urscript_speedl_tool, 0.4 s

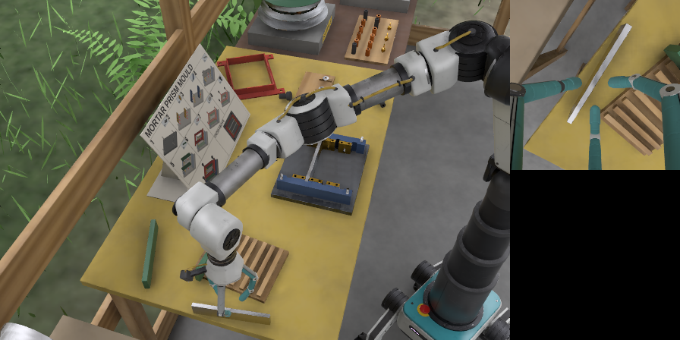R -106 1085 563, 0 100 0, 18 0 98, 42, tips 0 -27 199, 24 13 199, -24 14 199. Base. Camera 1166, -3 74 67, 100 4 0

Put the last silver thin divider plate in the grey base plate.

speedl(in_tool([0.004, 0.000, 0.082, 0.00, 0.00, 0.00]), a=5)
rq_move(194)
set_thumb([0.000, 0.000, 0.000])
set_index([0.000, 0.000, 0.000])
set_middle([0.000, 0.000, 0.000])
set_base([0.000, 0.000, 0.000])
